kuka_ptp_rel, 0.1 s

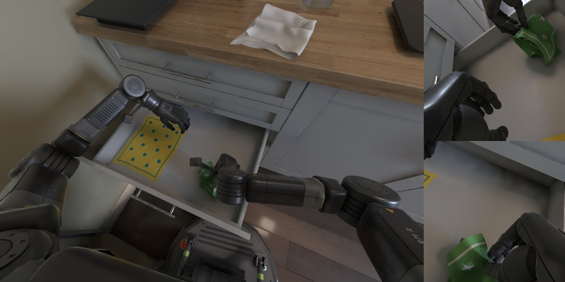R joints 63 14 -91 115 16 -91 114, 375 86 575, -12 35 -93, 97 -16 -19, 1, tips 12 35 125, 18 50 125, 4 51 126, -12 48 122, -28 49 109. L joints 52 52 -38 88 95 -80 -71, 502 274 612, -1 0 -100, 0 100 0, 26, tips 15 -26 124, 21 -67 126, 4 -67 125, -13 -68 122, -27 -70 109. Torso joints 110. Base. Head 14 46. Camera 210 21 1153, 44 17 -88, 23 -97 -7

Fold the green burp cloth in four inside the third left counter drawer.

R: PTP_REL {A1 0.75, A2 -1.18, A3 0.92, A4 -3.55, A5 2.75, A6 0.94, A7 -2.23}
R: GRIP(0.1)
L: GRIP(26.1)
